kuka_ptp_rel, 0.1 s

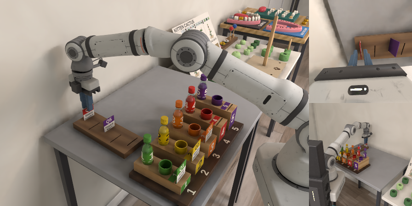R joints 17 61 43 0 76 -73, 764 -219 855, 0 0 -100, -83 56 0, 18. Torso joints 399. Base. Camera 471 610 1417, 5 -84 -54, -100 -6 1

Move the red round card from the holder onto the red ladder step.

PTP_REL {A1 -0.01, A2 0.10, A3 0.55, A4 0.00, A5 -0.66, A6 0.01}
